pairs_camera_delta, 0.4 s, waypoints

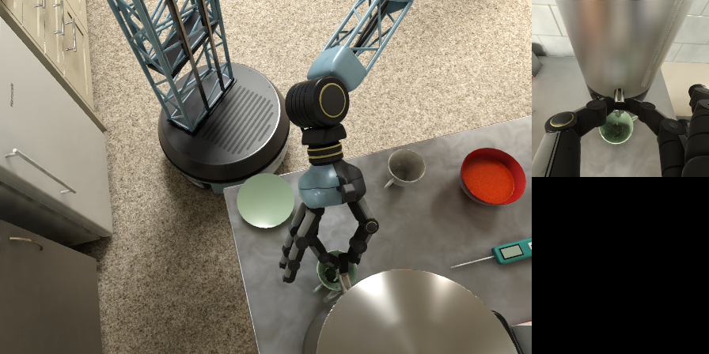R 140 142 696, 20 96 19, -98 21 -6, 13, tips 0 -20 175, 30 106 171, 0 16 178, -30 104 172. Camera 1749, -4 -38 -92

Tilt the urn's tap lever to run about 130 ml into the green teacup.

position x=+0 y=-2 z=+3 rotation rx=+0.2 ry=+0.0 rz=-0.1 grip=-13 thumb thumb_x=+0 thumb_y=+10 thumb_z=-4 index index_x=+0 index_y=-6 index_z=+3 middle middle_x=+0 middle_y=-16 middle_z=-6 ring ring_x=+0 ring_y=-6 ring_z=+3
